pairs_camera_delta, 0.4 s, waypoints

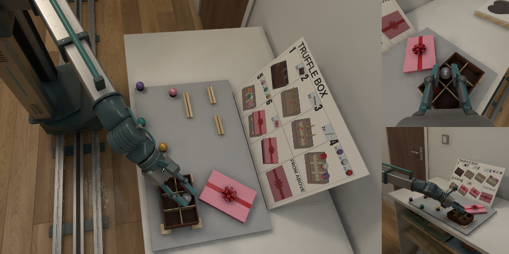R -14 185 769, 62 71 34, -57 70 -43, 27. Camera 837, 9 -47 -88

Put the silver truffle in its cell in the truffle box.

position x=+0 y=+1 z=+1 rotation rx=+0.1 ry=-0.1 rz=+0.1 grip=+4
